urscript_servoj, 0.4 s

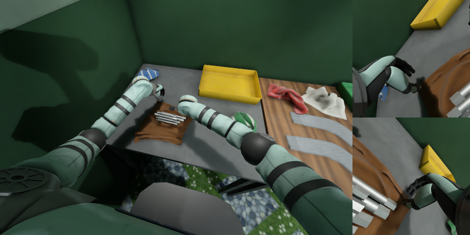R joints 66 1 -62 52 41 -85 104, 568 66 798, 0 0 -100, 98 -18 0, 21, tips 13 23 105, 18 56 105, 3 56 105. L joints 36 31 -17 82 48 -72 35, 612 253 842, 9 -1 -100, -99 14 -9, 31, tips 12 -18 105, 18 -61 105, 3 -61 105. Torso joints 264. Base. Head 14 49. Camera 122 21 1381, 56 16 -81, 25 -97 -2
servoj([1.1461, 0.0113, -1.0888, 0.9107, 0.7222, -1.4922, 1.8093]) # right
rq_move(190) # right
set_thumb([0.013, 0.023, 0.105]) # right
set_index([0.018, 0.056, 0.105]) # right
set_middle([0.003, 0.056, 0.105]) # right
servoj([0.6348, 0.5493, -0.3040, 1.4366, 0.8379, -1.2575, 0.6182]) # left
rq_move(157) # left
set_thumb([0.012, -0.018, 0.105]) # left
set_index([0.018, -0.061, 0.105]) # left
set_middle([0.003, -0.061, 0.105]) # left
set_torso([0.264])
set_base([0.000, 0.000, 0.0000])
set_head([0.2497, 0.8484])

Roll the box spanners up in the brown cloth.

servoj([1.1430, 0.0036, -1.0965, 0.8873, 0.7104, -1.4664, 1.8038]) # right
servoj([0.6354, 0.5491, -0.3041, 1.4349, 0.8382, -1.2567, 0.6174]) # left
set_thumb([0.013, -0.018, 0.105]) # left
set_head([0.2478, 0.8480])
